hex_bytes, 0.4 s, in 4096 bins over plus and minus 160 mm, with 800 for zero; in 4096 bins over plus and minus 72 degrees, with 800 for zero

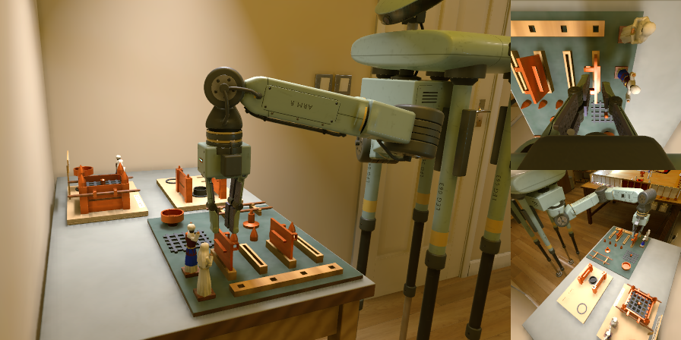R -50 279 691, 0 100 0, -91 0 -41, 20. Base. Camera 383, 1 25 97, 100 -3 0

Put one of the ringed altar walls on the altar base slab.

8038018AA800800800D54800800800
